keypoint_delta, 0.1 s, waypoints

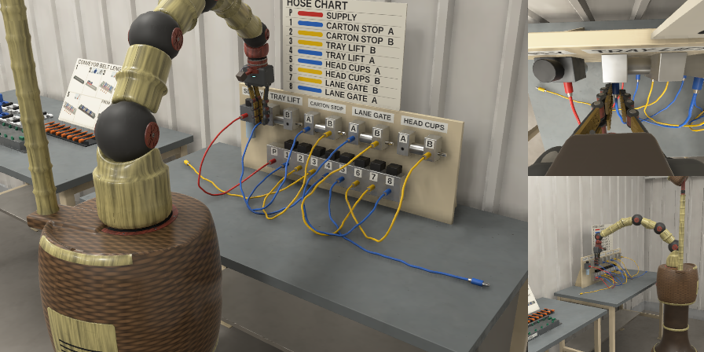R -18 577 1887, 5 100 7, 79 0 -61, 13. Base. Camera 805, -1 38 92, 100 2 0

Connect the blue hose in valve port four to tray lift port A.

R506496509513500492493500508 B501500500
